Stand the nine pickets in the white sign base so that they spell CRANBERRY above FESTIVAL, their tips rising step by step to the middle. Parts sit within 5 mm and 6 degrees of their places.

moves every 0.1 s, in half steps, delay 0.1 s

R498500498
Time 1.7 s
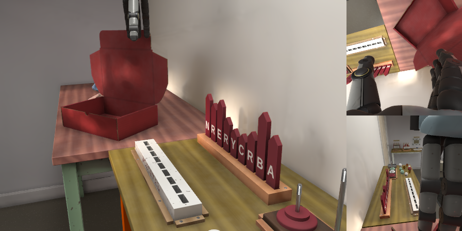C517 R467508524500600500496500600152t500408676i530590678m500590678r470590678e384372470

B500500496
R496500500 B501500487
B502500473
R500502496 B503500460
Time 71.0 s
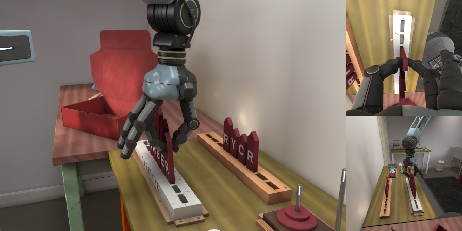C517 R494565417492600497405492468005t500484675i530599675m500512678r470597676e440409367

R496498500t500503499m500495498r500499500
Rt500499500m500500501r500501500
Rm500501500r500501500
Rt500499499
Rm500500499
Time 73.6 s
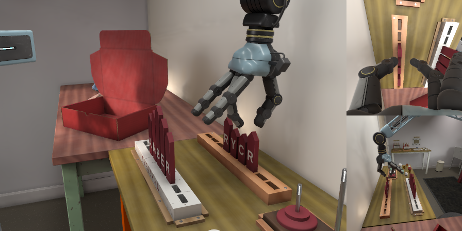C517 R544559434491600497406491468030t500472676i530622660m500525678r470624657e461433382

R501556492
R496544484
R497532488
R498516498
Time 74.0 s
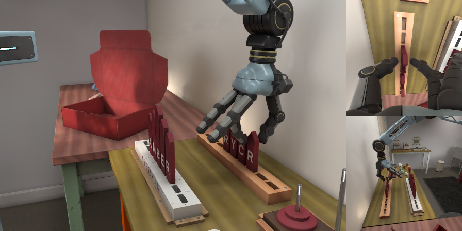C517 R545569433492600497405492468030t500472676i530622659m500525678r470624657e463439381

hold
hold
hold
R496500504
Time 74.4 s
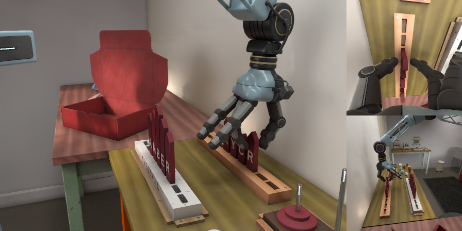C517 R546570433492600498405492468030t500472676i530622659m500525678r470624657e464439382

hold
R496500498
Rt500502500i500503497m500498500
Rt500505500m500494500
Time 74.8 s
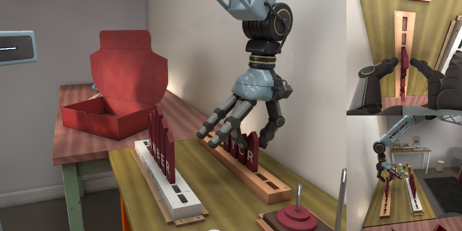C517 R545571434492600497405492468030t500472676i530622659m500525678r470624657e463439382

Rt500505500
Rt500505500m500494500
Rt500505500m500494500
Rt500505500m500494500
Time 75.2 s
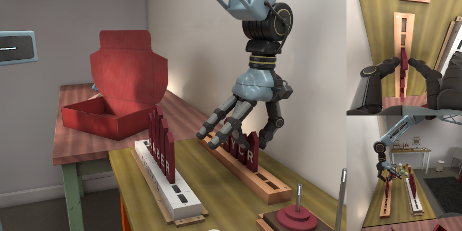C517 R545570433492600497405492468019t500477676i530621660m500519678r470624657e463439381

Rt500505500m500494500
Rt500505500m500494500
Rt500505500m500494500
Rt500505498i500503497m500491496r500499501
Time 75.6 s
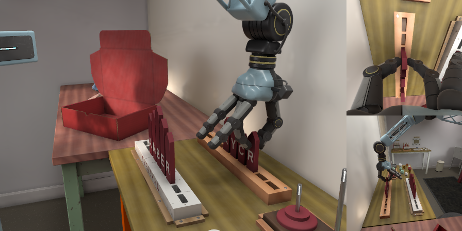C517 R545570434492600497405492468009t500482676i530621660m500514679r470624657e463439381

Rt500515493i500499500m500475487r500494505
Rt500525487i500496503m500461476r500493506
R498498500t500527485i500494505m500459473r500492506
R498488500t500528486i500495504m500458474r500492506
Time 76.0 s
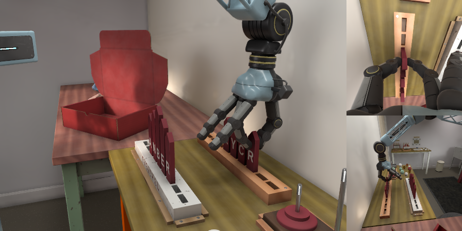C517 R545570433492600497405492468005t500483675i530615665m500512678r470619662e463439381

R498476498t500527486i500496503r500492506
R498458496i500496502r500492505
R495444494i500497502r500492505
R482438486i500498501r500492505
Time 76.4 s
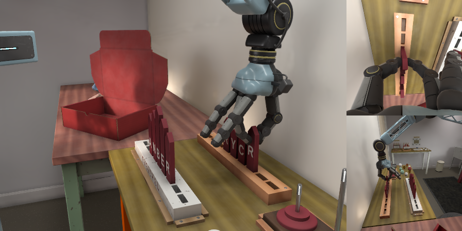C517 R545565433492600497405492468005t500484675i530609669m500512678r470610668e461434381

R463442472i500495503r500492505
R441450454i500495503r500492505
R424458441i500495503r500493504
R409472435e456454460
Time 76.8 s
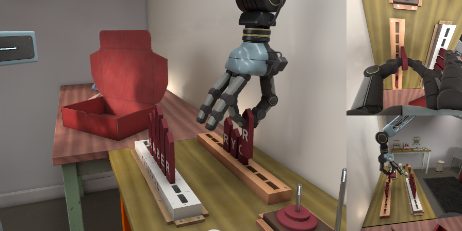C517 R537553427493600497405492468005t500484675i530605672m500512678r470601674e452422373

R401484436i500497501
R396502440
R394514448i500498501r500499500
R403530457i500496502
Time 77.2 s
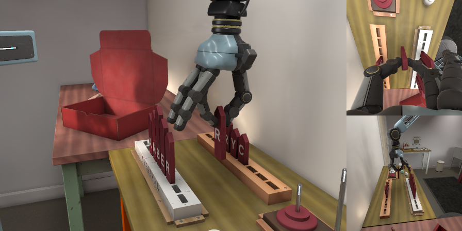C517 R517551415493600497405493468005t500484675i530601673m500512678r470598676e439411363

R419540470
R440548484r500498501
R461546496
R480528504i500498501
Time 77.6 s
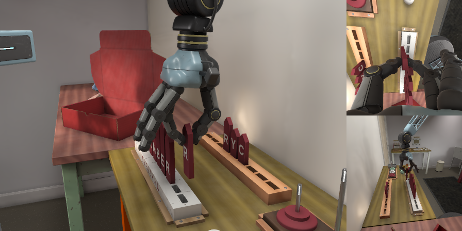C517 R503559407493600498405493468005t500484675i530598675m500512678r470596676e437410361

R491510509
hold
hold
hold
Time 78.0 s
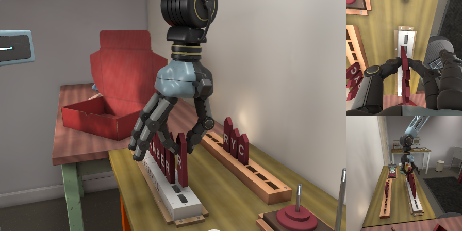C517 R501562409492600497405492468005t500484675i530597676m500512678r470595677e438410362

hold
hold
R497502488
R499502486
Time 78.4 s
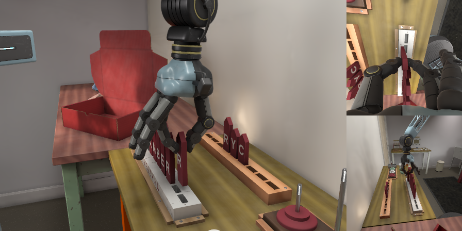C517 R501562409492600497405492468005t500484675i530596676m500512678r470595677e437411361

hold
R497500494
hold
hold
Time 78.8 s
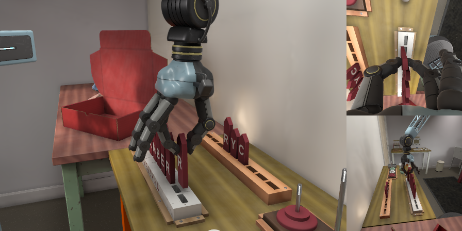C517 R502562407492600497405492468005t500484675i530596676m500512678r470595677e437411360

hold
R494500505
R490500505
R486500505
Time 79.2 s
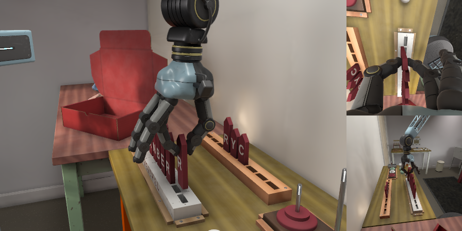C517 R501562406492600498405492468005t500484675i530596676m500512678r470595677e437410361

R486502503
R488504499
R489504495
R489502495
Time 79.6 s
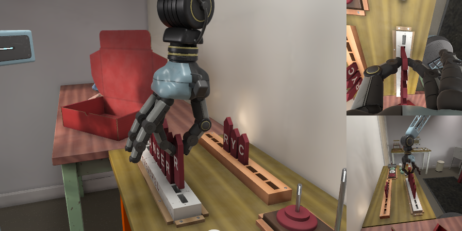C517 R499563407492600497405492468005t500484675i530596676m500512678r470595677e437410361

R491502493
R493502495
R494504497
hold
